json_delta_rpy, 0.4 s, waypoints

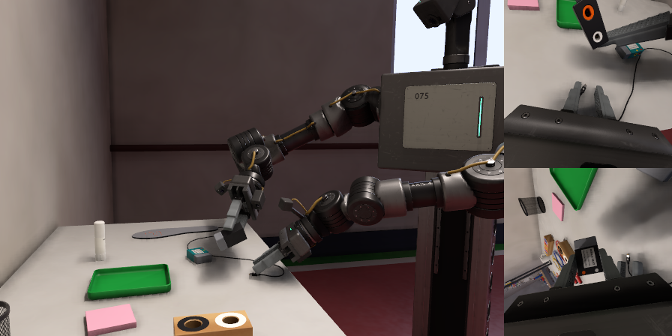R 603 -335 103, 73 18 -66, -63 -20 -75, 41. L 560 -291 23, 45 -66 -60, -83 -56 -1, 26. Camera 1289 218 345, -80 -58 -11, -59 81 1

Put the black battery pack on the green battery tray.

{"right": {"position": {"x": 39.3, "y": -33.3, "z": -9.4}, "rotation": {"roll": -14.2, "pitch": 5.6, "yaw": 3.5}, "grip": 0.28}, "left": {"position": {"x": -13.5, "y": 30.8, "z": 42.5}}}
